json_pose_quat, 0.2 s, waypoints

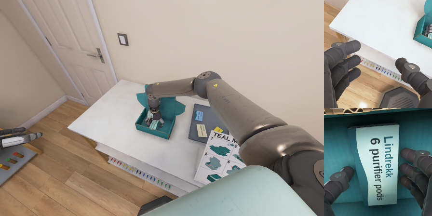R 615 -149 820, 1 1 -100, 64 77 2, 67, tips 0 -45 145, 23 40 147, 0 40 147, -23 40 147. L 497 349 1145, 63 -37 -68, -37 -92 16, 50, tips 0 35 145, 23 -33 147, 0 -33 147, -23 -33 147. Base. Head -20 47. Camera 129 -25 1526, 64 -23 -73, -34 -94 0
{"right": {"position": [0.615, -0.149, 0.820], "rotation": [0.004, 0.339, 0.941, 0.009], "gripper": 0.067, "thumb": [0.000, -0.045, 0.145], "index": [0.023, 0.040, 0.147], "middle": [0.000, 0.040, 0.147], "ring": [-0.023, 0.040, 0.147]}, "left": {"position": [0.497, 0.349, 1.145], "rotation": [0.146, 0.906, -0.143, 0.371], "gripper": 0.050, "thumb": [0.000, 0.035, 0.145], "index": [0.023, -0.033, 0.147], "middle": [0.000, -0.033, 0.147], "ring": [-0.023, -0.033, 0.147]}, "base": [0.000, 0.000, 0.000], "head": [-0.349, 0.820]}

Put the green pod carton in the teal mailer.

{"right": {"position": [0.615, -0.149, 0.890], "rotation": [0.005, 0.347, 0.938, 0.010], "thumb": [0.000, -0.043, 0.145], "middle": [0.000, 0.039, 0.147], "ring": [-0.023, 0.039, 0.147]}, "left": {"position": [0.497, 0.349, 1.146], "gripper": 0.049, "thumb": [0.000, 0.034, 0.145]}}
